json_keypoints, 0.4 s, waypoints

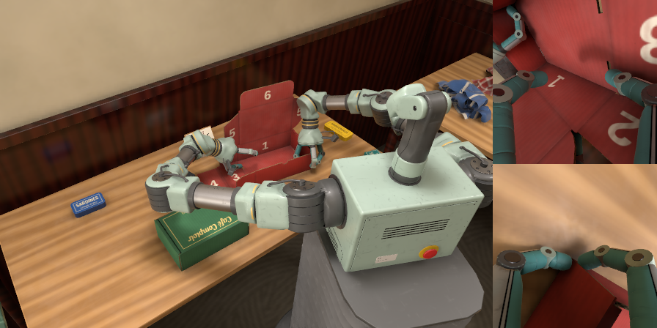R 495 22 789, -45 2 -89, -35 91 20, 10, tips 0 -13 131, 12 6 129, -8 9 128. L 561 257 835, 36 -72 -59, -32 50 -81, 72, tips 0 49 148, 39 -23 147, -32 -18 148. Base. Camera -541 458 1796, 73 -14 -67, -18 -98 0
{"right": {"points": [548.7, 19.4, 896.2, 500.2, 8.6, 786.0, 489.7, 35.8, 791.9], "thumb": [0.0, -12.9, 130.6], "index": [12.4, 5.5, 129.4], "middle": [-7.7, 9.3, 127.6]}, "left": {"points": [517.8, 343.9, 905.4, 546.9, 280.0, 797.9, 576.0, 234.4, 871.8], "thumb": [0.0, 49.5, 147.6], "index": [39.2, -22.6, 146.9], "middle": [-32.2, -17.5, 148.5]}, "base": [0.0, 0.0, 0.000]}

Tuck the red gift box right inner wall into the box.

{"right": {"points": [520.3, 17.4, 893.2, 467.8, 18.0, 784.8, 463.1, 37.3, 789.1], "thumb": [0.0, -0.9, 121.6], "index": [1.5, -0.6, 119.4], "middle": [-1.1, 0.9, 119.9]}, "left": {"points": [517.3, 345.1, 898.4, 545.0, 282.6, 787.5, 576.8, 232.7, 870.0], "thumb": [0.0, 70.8, 146.2], "index": [38.5, -22.8, 146.7], "middle": [-26.7, -16.4, 147.5]}, "base": [0.1, 0.1, 0.001]}
